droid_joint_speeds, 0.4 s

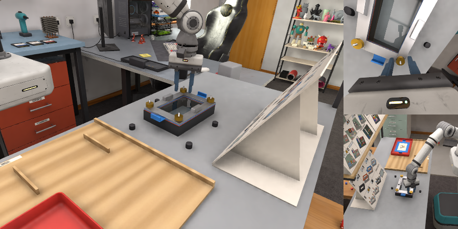R joints -44 53 76 0 51 113, 527 456 60, 0 -1 -100, -93 -37 0, 38. Torso joints 569. Base. Camera 881 -238 369, -44 77 -47, 85 52 6

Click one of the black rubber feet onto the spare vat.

[-0.02, -0.37, 0.55, 0.00, -0.18, -0.47, 0.68, 0.000, 0.000, 0.000, 0.000]
